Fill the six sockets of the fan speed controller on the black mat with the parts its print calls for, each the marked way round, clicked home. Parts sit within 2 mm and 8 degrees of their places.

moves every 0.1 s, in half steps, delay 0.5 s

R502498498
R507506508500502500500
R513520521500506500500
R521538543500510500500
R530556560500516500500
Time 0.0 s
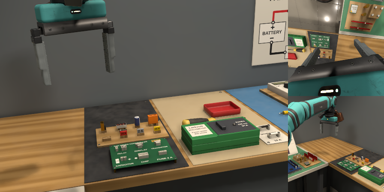C520 R466536382500600500414500449110

R537566574500518500500
R539572578500520500500
R539572580500520500500
R539570578502520500500
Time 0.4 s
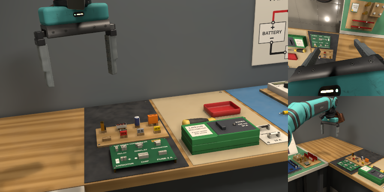C520 R467539385500600500413500451110

R539570578502520500500
R539570578500520500500
R539572578500520500500
R539572580500520500500
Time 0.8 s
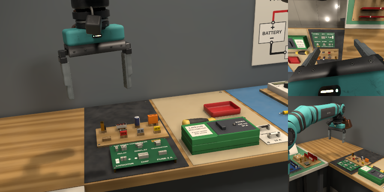C520 R473551399500600499408500462110

R537564570502518500500
R530554558502514500500
R521536539502510500500
R511518521
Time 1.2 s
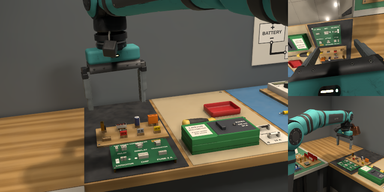C520 R480564412500600499404499473110

R504504506
hold
R500498498
hold
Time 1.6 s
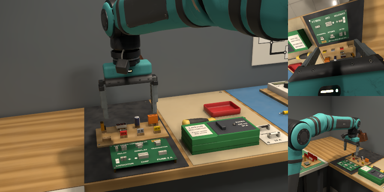C520 R485574424499600500402499482110

hold
hold
hold
R500496496
hold
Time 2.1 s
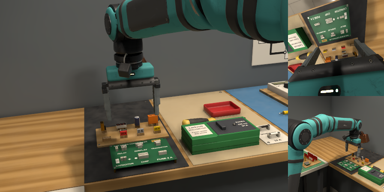C520 R486575425500600500401500483110

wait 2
R500496500500500500460
R493496514500500500460
R486496533500500500460
R474500562500500500460
R465500584500500500474
R458508599500498500500
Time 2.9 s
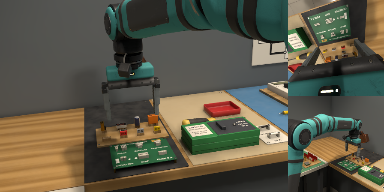C520 R485575425500600500401500483109

R458520599
R465546580
R476564556
R488566529500500500500
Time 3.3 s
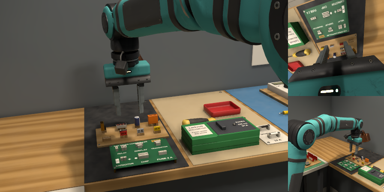C520 R482575434500600500401500483042

R495550512
R498530502
R500514498
hold
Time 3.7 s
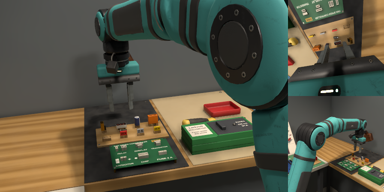C520 R475582449500600499402500482042

hold
hold
R500506498500498500500
R500514498
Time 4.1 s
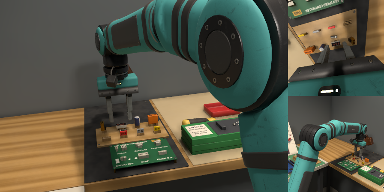C520 R475589450500600499402500482042

R500518498
R500514498
R500510498502500500500
R500506498
hold
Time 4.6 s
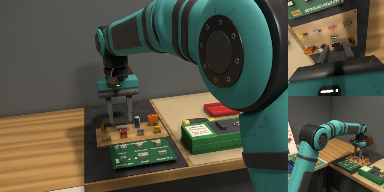C520 R475590450500600499402500482042

hold
R500498498500500500460
R500498498500500500460
R500498498500500500470
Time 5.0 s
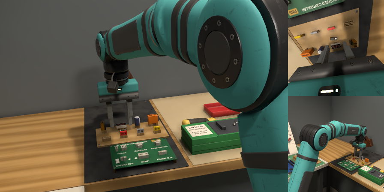C520 R475593450500600500402500481042

hold
hold
hold
R502486498
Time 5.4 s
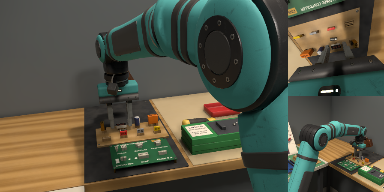C520 R475593450500600500402500481029

R504472494
R512460473
R523456446
R536468413
R549480391
R554492378
R553498382
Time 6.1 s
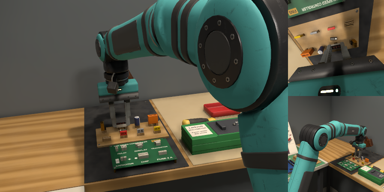C520 R475591450500600500402500481029

R540506409
R526516440
R512516471
R505510488
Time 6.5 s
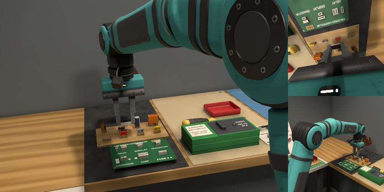C520 R481586436500600500402500481029

hold
hold
R500498498
hold
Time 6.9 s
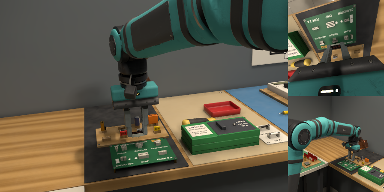C520 R488588421500600500402500481029

hold
R500500498
R500504498
R500508498
R500512498
R500516498
R500524498
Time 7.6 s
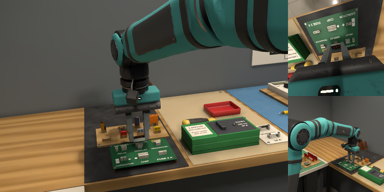C520 R488589420500600500402500481029

R500530498
R500536498
R500534498
R500526498
